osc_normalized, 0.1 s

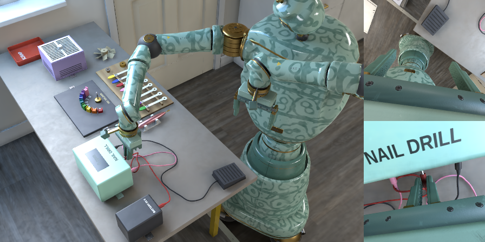R 553 -419 50, 10 -6 -99, -39 -92 2, 10. L 347 -37 266, 0 0 -100, 0 -100 0, 110. Base. Camera 1240 245 1188, -59 -37 -72, -52 85 0

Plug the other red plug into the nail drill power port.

[0.014, -0.014, -0.004, 0.005, 0.006, 0.000, 0.99, 0.000, 0.000, 0.000, 0.000, 0.000, 0.000, -1.00, 0.000, 0.000, 0.000]
